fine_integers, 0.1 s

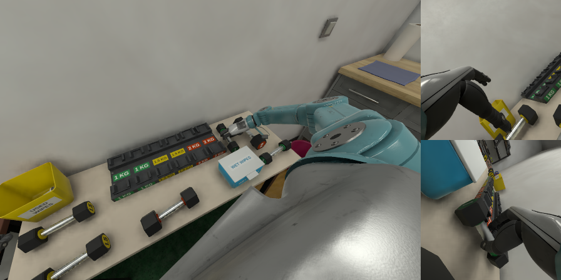R 442 -488 27, 48 7 -87, 34 90 26, 21, tips 15 29 124, 21 64 126, 4 65 125. L 422 261 186, 61 -43 -67, -55 38 -74, 96, tips 15 12 123, 21 -106 124, 4 -106 125. Base. Head -43 49. Camera 105 -53 622, 48 -45 -75, -68 -73 0
44236,-48841,2736,5526,25949,2387,2061,1519,2886,12449,2119,6368,12609,417,6526,12537,42182,26118,18562,-11849,22819,-10200,9600,1515,1193,12311,2122,-10562,12425,405,-10616,12530,0,0,0,-7510,8515

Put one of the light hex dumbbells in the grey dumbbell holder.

44216,-48919,2715,5535,25953,2372,344,1618,4244,12054,2023,5375,12227,416,5870,12355,42186,26097,18569,-11850,22818,-10200,9600,1513,1192,12311,2123,-10561,12426,406,-10614,12531,0,18,0,-7514,8514
